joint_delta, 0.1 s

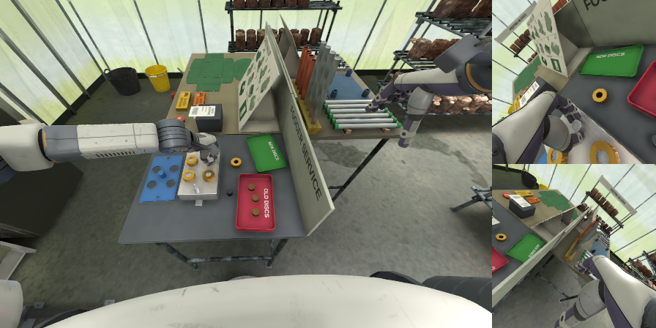R joints 97 89 -63 133 -92 88 -137, 398 -345 311, 0 0 -100, 100 0 0, 96, tips 15 -12 123, 21 106 124, 4 106 125, -13 107 122, -28 104 102. L joints 90 39 -107 110 51 -51 60, 545 79 63, 0 0 -100, -89 46 0, 22, tips 15 -26 125, 24 -62 125, 6 -63 125, -10 -43 56, -22 -41 51. Torso joints 633. Base. Head -6 52. Camera 124 -8 558, 61 -6 -79, -10 -99 0

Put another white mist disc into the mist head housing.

R500500500500501500500500 L504500502500506497498534t500516499i500481500m500478500r500502503l500501503 B500500500
